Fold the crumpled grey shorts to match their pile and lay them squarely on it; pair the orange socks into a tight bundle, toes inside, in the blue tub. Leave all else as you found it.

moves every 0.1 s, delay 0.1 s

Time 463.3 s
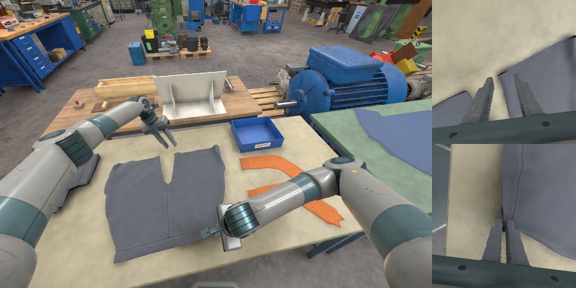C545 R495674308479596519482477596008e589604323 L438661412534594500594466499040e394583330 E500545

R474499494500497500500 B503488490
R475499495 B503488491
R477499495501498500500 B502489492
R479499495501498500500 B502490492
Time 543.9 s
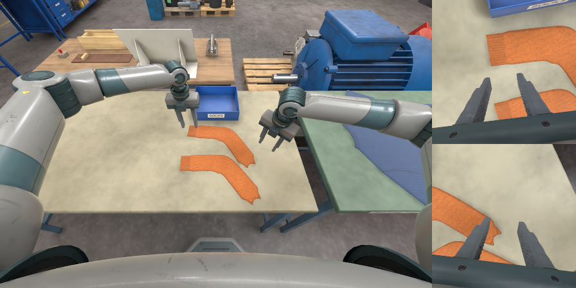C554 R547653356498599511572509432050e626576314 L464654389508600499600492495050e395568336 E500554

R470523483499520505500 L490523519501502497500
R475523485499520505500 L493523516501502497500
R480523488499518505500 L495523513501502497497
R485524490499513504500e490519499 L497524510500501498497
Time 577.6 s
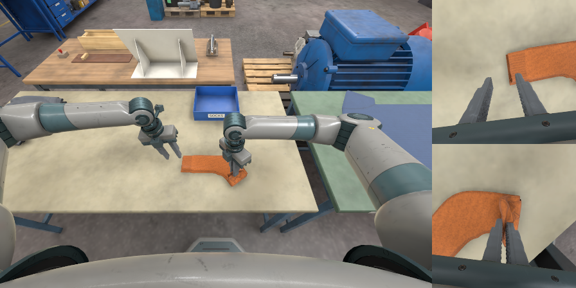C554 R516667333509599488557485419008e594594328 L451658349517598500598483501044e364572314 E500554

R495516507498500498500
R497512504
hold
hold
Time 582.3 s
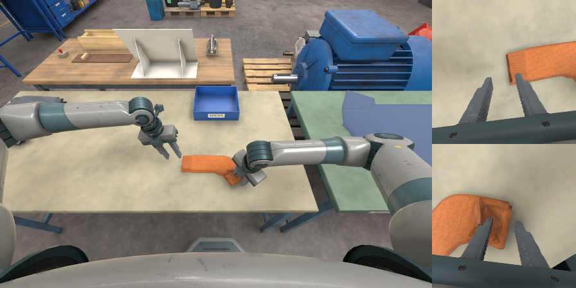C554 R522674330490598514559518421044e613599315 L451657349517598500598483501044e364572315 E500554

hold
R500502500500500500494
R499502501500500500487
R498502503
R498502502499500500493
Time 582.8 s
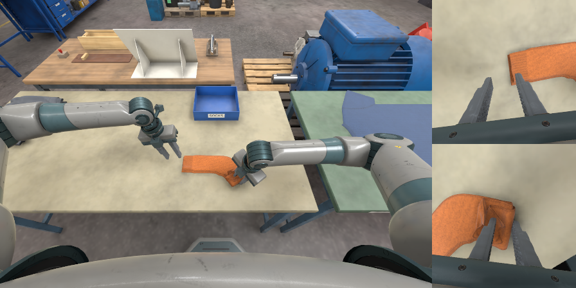C554 R522674330489598515559518421031e613599315 L451658349517598500598483501044e364572315 E500554

R497502503
R497502503499500499493
R497502503
R497502503500500499492
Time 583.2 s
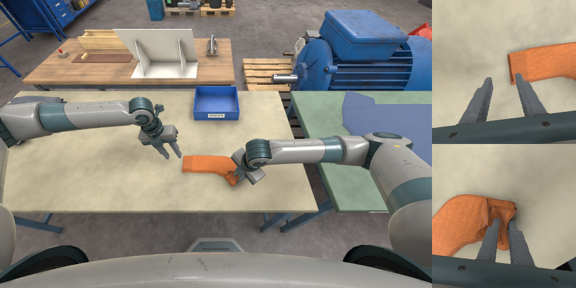C554 R520674331490598514559518421018e612599316 L451657349517598500598483501044e364572315 E500554

R497502503
R498502503500500500495
R498502504
R498502503
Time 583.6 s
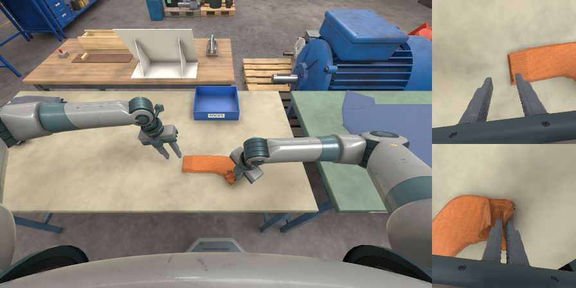C554 R519673333490598514559518421008e611599317 L451657349517598500598483501044e364572315 E500554

hold
R499502501
hold
hold
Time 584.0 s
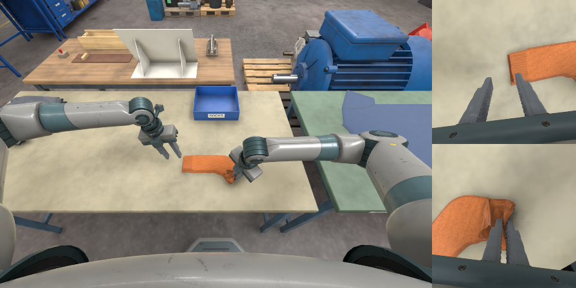C554 R519673334489598514559518421008e610599317 L451657349517598500598483501044e364572315 E500554

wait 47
R500497500499499499500
R499490500498498499500e496490508
R498485501497496498500
R496482502497495498500
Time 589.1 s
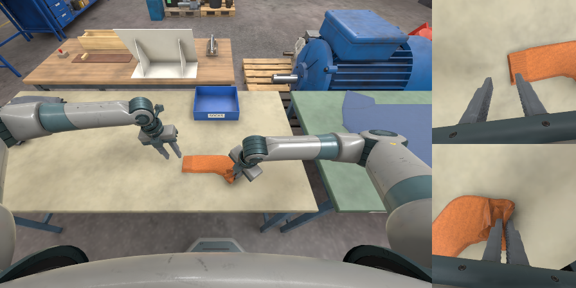C554 R519672334490599513560516422008e609597318 L451657349517598500598483501044e364572315 E500554

R494481503497492497500
R492480504497489496500
R490481506496486496500
R487482507495485495500
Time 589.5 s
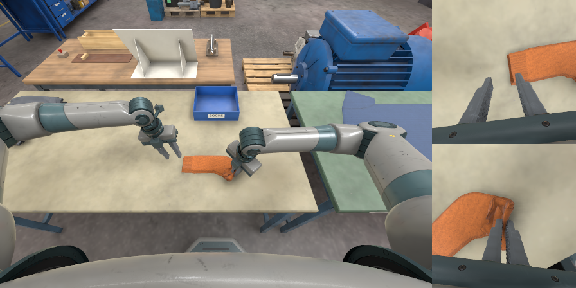C554 R517666335492599509568512427008e605592323 L451658349517598500598483501044e364572314 E500554

R485485508495483495500
R482487509495482494500
R481490510495480493500
R478493511495480492500
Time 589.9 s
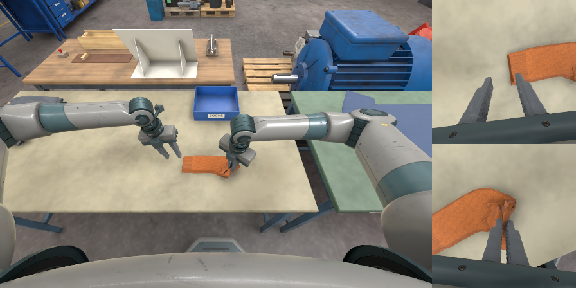C554 R512662338497600502581504441008e596587330 L451658349517598500598483501044e364572314 E500554

R477497512496479492500
R477501512496478491500e453489519
R477504512497477491500e453489517
R479507511497477491500
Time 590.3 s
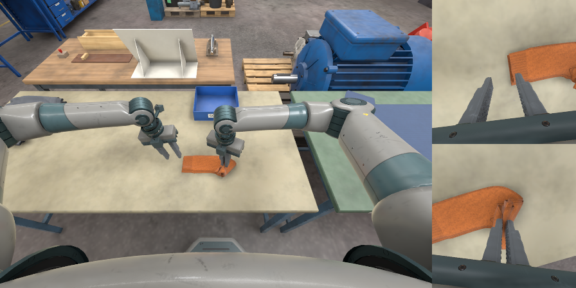C554 R504661342507600498592493462008e582584336 L451658349517598500598483501044e364572314 E500554

R481508510498480492500
R484509508499483493500
R486510506499486494500
R489511505500487494500
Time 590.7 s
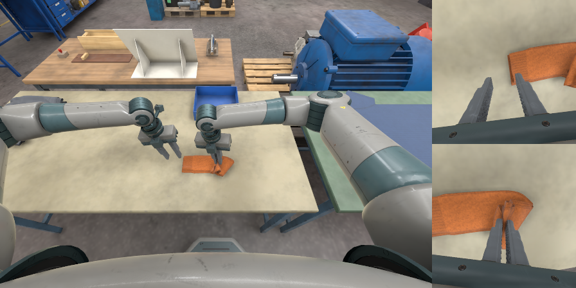C554 R498664345516599497597483483008e569583339 L451658349517598500598483501044e364572314 E500554

R491512504500487494500
R493513502500488494500
R495509501500491496500
R498505500
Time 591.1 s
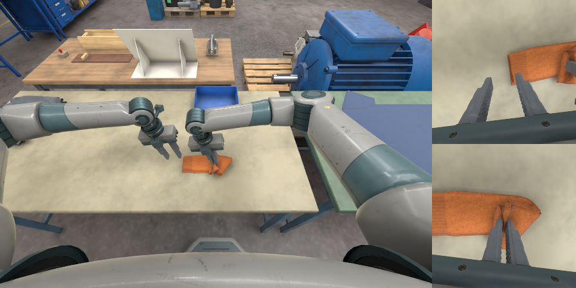C554 R495668347523597499597477497008e561584340 L451658349517598500598483501044e364572314 E500554

hold
hold
hold
hold
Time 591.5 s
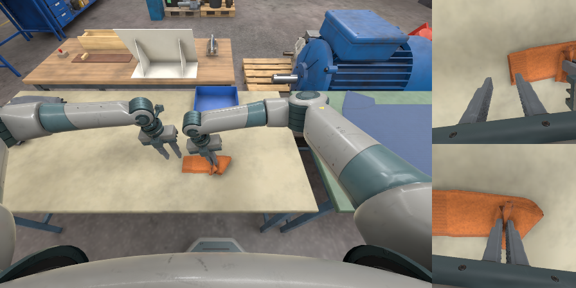C554 R495669347524597500597476499008e561584340 L451658349517598500598483501044e364572314 E500554

hold
R500500499500500494500 L488497499500500497500
R500500499500500489500 L476494499500501494500e477492478
R499500499500500484500 L465492499500501492500
R497500499500500483506 L461491499500501491500
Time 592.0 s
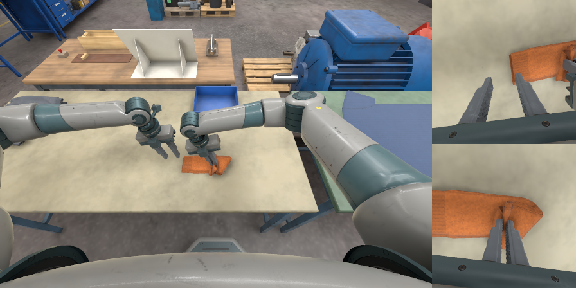C554 R494670347533594500594467499008e554584340 L445657349522598500598478500044e358570308 E500554

R496500499500500487500 L462490499500501491500
R495499499500500493514 L464490500500501491500
R495499499 L465490501500500491500
R494499499 L466490501500500491500
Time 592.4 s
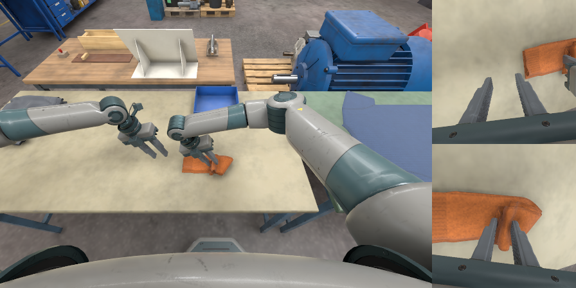C554 R494670347543590500590457499028e545584339 L435654349531595499595469499044e349568297 E500554

R490497499 L469491501500500491500
R487495499 L473493501500500492500
R485494499 L477494501501500493500
R486492499500500500505 L480494501501500494500
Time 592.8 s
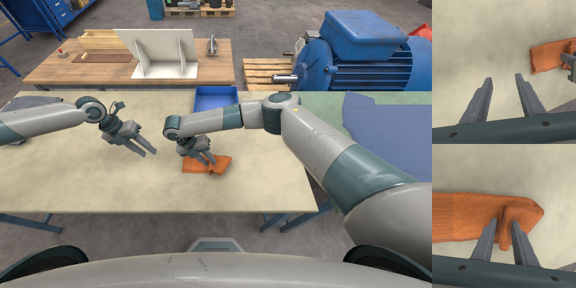C554 R490669347544590500590456499028e541584339 L425652350540592499592460499044e343566288 E500554

R489488499500500504500e496490503 L486495500
R494482499500500508500e511488506
R497478500501500511503
R501477501500500512508
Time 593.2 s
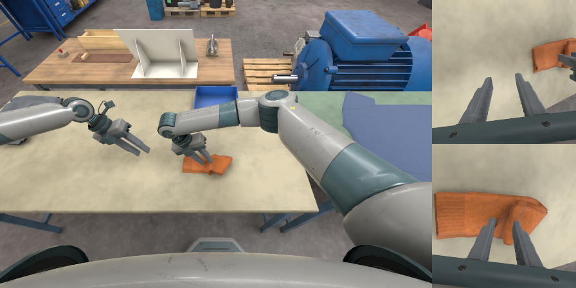C554 R487665347540592500592460499036e543581340 L420651350544590500590456499044e342566285 E500554

R509484501500500513500
R518492501500500513505
R525498501500500514500
R528500501500500514505
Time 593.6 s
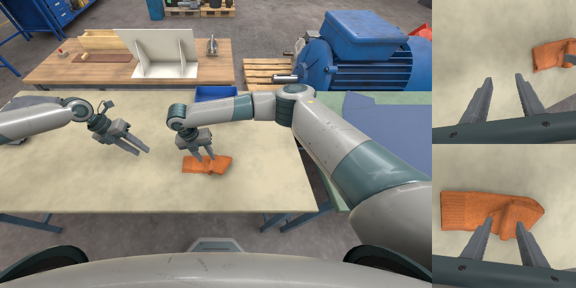C554 R489661348526596500596474499046e558579341 L420651350544590500590456499044e341566285 E500554

R529501501500500514500
R529501501500500514505
R528502501500500514500
R527501500500500513500
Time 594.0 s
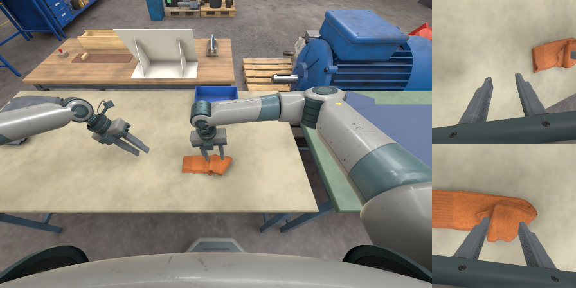C554 R499661348509600500600491499056e577581339 L420651350544590500590456499044e341566284 E500554

R520500500500500510500
hold
R505500499
hold
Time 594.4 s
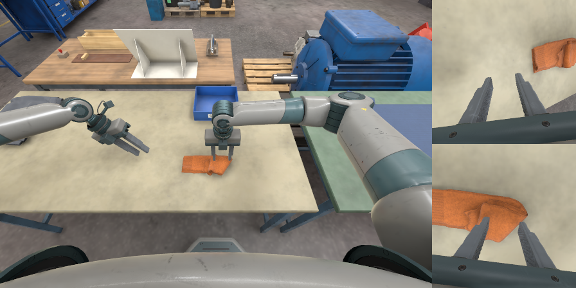C554 R503662349500600500600500499056e586582336 L420651350544590500590456499044e341566285 E500554

hold
L501499499
hold
hold
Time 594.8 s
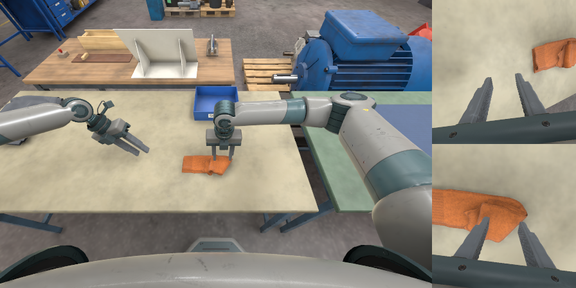C554 R504662349500600500600500499056e587582336 L420651350544590500590456499044e341566284 E500554

L502499499
hold
hold
R508506499500500503500e511501496
R516513499500500506500
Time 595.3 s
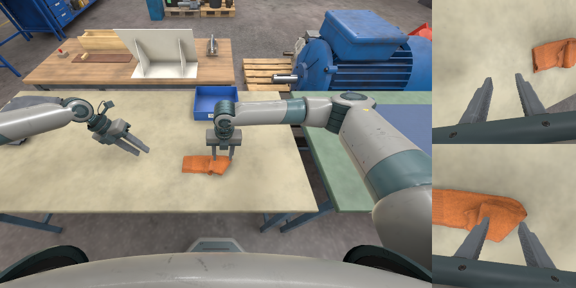C554 R505663349499600500600501499056e588582335 L420651350544590500590456499044e341566285 E500554

R521519499500500508500
R520519499500500509500
R515518500500500510500
R510516499500500509500
